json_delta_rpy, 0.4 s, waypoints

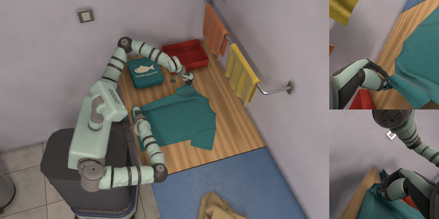R 243 265 834, -20 54 -82, -21 80 57, 0, tips 15 37 103, 18 49 105, 8 48 105. L 548 423 926, -5 14 -99, -100 -8 4, 0, tips 15 -40 102, 18 -49 106, 2 -41 102. Base. Camera 475 -715 2265, -3 57 -82, 100 5 0

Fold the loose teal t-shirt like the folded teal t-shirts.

{"right": {"position": {"x": -18.2, "y": 30.1, "z": 0.0}, "rotation": {"roll": -0.1, "pitch": 0.2, "yaw": 3.8}, "thumb": {"thumb_x": 4.2, "thumb_y": 33.6, "thumb_z": -23.3}, "index": {"index_x": -1.8, "index_y": -27.4, "index_z": -15.5}, "middle": {"middle_x": -3.4, "middle_y": -14.0, "middle_z": -7.3}}, "left": {"position": {"x": -30.4, "y": 51.3, "z": -0.9}, "rotation": {"roll": 0.2, "pitch": 0.1, "yaw": 3.8}, "thumb": {"thumb_x": 3.6, "thumb_y": -31.3, "thumb_z": -22.6}, "index": {"index_x": -1.9, "index_y": 28.1, "index_z": -15.5}, "middle": {"middle_x": 1.7, "middle_y": 6.1, "middle_z": -3.9}}, "base": {"forward": -2.0, "left": -12.8, "turn_left": -3.7}}
